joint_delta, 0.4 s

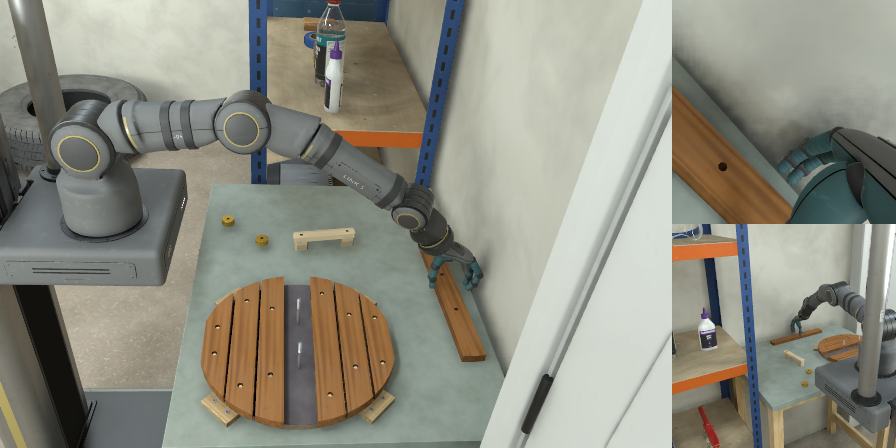R joints 3 72 -10 48 31 26 -30, 706 -50 35, 0 1 -100, 100 5 0, 56, tips 12 5 104, 18 74 106, 3 73 105. Torso joints 572. Base. Camera 379 -878 759, 9 81 -58, 100 -6 7

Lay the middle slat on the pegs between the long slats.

R503501502498500500497501t500500500i500501500m500501500 B500500500
